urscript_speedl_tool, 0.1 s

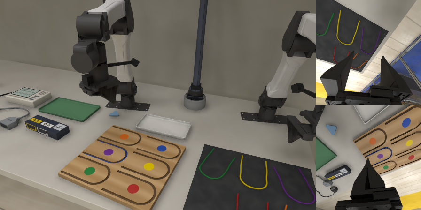R -145 362 676, 1 100 -1, 73 -1 -68, 0. L 394 379 486, -3 100 -6, 99 2 -12, 75. Camera 522, 0 49 87, 100 0 0

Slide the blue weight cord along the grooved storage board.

speedl(in_tool([-0.020, 0.026, 0.028, 0.07, -0.01, 0.94]), a=5) # right
rq_move(255) # right
speedl(in_tool([0.000, 0.000, 0.000, 0.00, 0.00, 0.00]), a=5) # left
rq_move(0) # left
